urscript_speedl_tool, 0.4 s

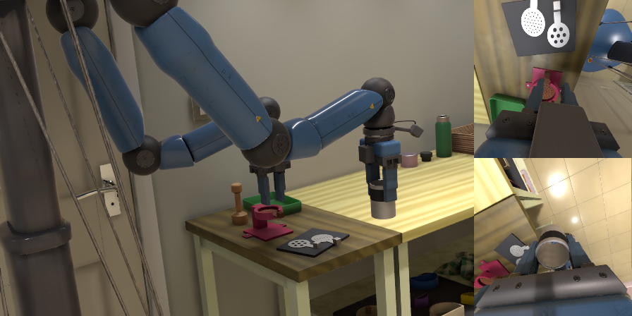R 288 404 1351, 0 100 0, 35 0 -94, 54. L 47 441 1526, -1 100 0, -84 -1 -54, 36. Base. Camera 553, -2 21 98, 99 10 0

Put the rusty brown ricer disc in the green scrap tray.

speedl(in_tool([0.065, 0.120, 0.001, -0.01, 0.01, 0.27]), a=5) # right
rq_move(136) # right
speedl(in_tool([0.018, -0.034, 0.002, 0.00, 0.00, 0.01]), a=5) # left
rq_move(157) # left
set_base([0.000, 0.000, 0.000])
